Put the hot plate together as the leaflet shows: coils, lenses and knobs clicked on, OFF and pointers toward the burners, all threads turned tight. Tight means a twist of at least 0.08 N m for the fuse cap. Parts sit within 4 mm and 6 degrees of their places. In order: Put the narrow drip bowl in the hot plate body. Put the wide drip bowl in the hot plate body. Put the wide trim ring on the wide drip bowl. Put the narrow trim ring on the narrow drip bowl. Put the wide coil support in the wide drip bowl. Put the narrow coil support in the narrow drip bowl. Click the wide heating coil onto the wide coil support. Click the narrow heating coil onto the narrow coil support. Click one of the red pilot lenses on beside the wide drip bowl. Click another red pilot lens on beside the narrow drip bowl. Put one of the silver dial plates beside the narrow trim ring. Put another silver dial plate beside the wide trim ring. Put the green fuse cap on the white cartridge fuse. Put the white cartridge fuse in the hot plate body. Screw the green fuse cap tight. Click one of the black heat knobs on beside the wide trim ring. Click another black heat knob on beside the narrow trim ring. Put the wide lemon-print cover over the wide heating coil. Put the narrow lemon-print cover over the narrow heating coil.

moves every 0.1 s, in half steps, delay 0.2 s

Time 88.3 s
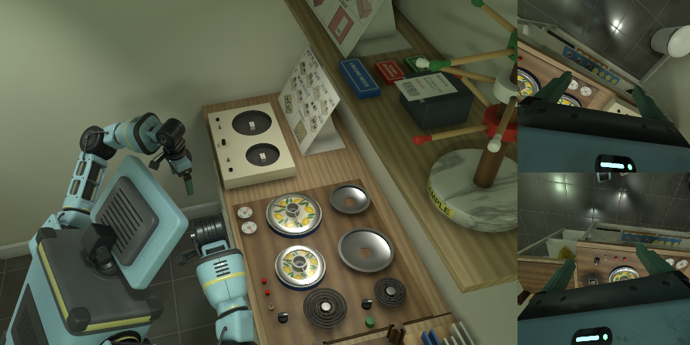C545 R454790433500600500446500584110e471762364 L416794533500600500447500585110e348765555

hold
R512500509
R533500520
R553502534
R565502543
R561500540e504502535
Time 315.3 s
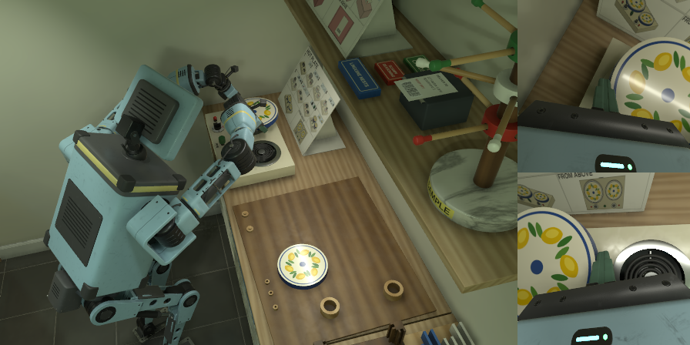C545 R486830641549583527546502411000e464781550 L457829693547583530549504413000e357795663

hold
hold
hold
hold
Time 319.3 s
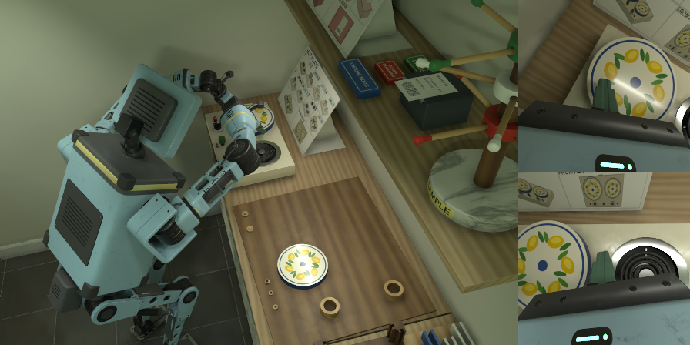C545 R487831634550582528548500412000e473778541 L456830677548582530552500415000e355796664

R534506412e540488415 L518508382499492503500
R533506411e536494416 L518506382499492503500
R534506412e532498416 L517506383500492500500
R530506422e524498423 L516508390500494500500
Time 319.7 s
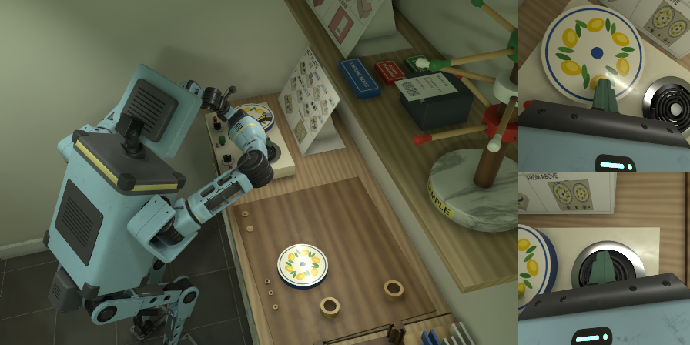C545 R493832614550582528548500412000e482776523 L460831652546583533557501418000e365793658

R526506434 L513506401498494501500
R520504451 L510504427
R513502467 L507502454500498500500
R507500484499500498500 L504502479500498500500
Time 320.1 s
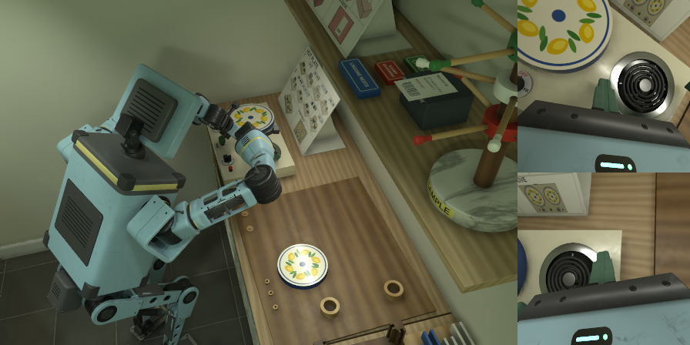C545 R499834598549582528548501412000e486777508 L463833629544583535561500421000e375792651

hold
hold
hold
B500500499
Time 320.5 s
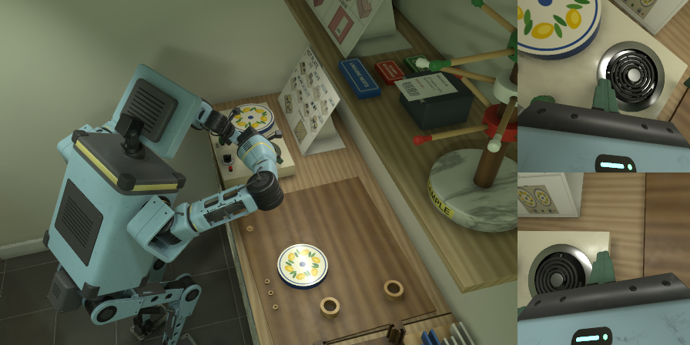C545 R500834595550582528548500413000e487777506 L464833625544583535562500422000e377792649

B499497492
B498492480
B496487465
B494482451
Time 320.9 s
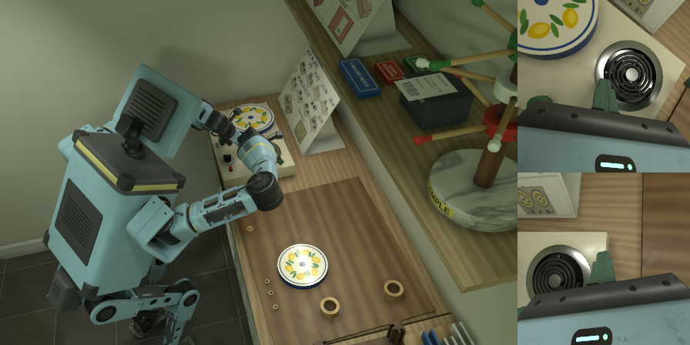C545 R502834591551582526546500411000e487777501 L467833621545583534560500420000e381792647

B493478440
B492475433
B492474428
B491474427
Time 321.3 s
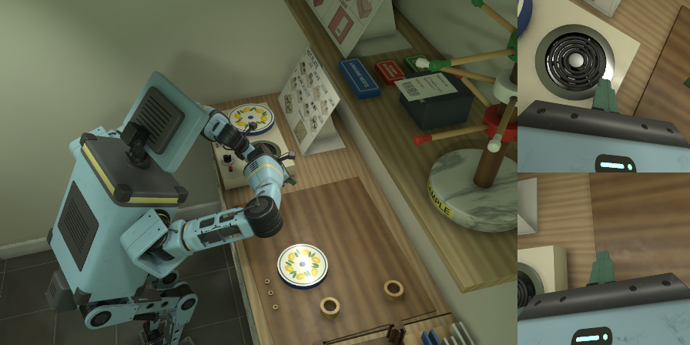C545 R515834555554582517530500405000e484777470 L485833591550583526546500411000e405792631

B491474429
B492476434
B493479442
B495484453
